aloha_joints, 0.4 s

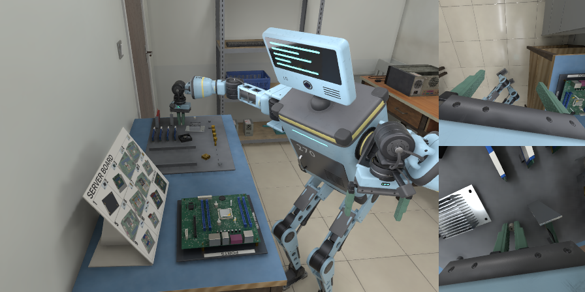R joints 112 95 -83 55 -87 87 -85, 293 -806 23, 0 0 -100, 71 -70 0, 12. L joints 152 75 -87 118 113 -114 93, 380 379 225, -1 0 -100, 71 -71 -1, 110. Torso joints 326. Base. Camera 1043 647 751, -50 -72 -48, -82 58 -1
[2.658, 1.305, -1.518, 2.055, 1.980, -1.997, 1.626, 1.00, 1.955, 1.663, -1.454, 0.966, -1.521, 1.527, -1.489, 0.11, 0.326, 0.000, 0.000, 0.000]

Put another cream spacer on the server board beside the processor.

[2.658, 1.306, -1.518, 2.055, 1.980, -1.997, 1.625, 1.00, 1.983, 1.663, -1.364, 0.970, -1.590, 1.622, -1.484, 0.00, 0.326, 0.000, 0.000, 0.000]
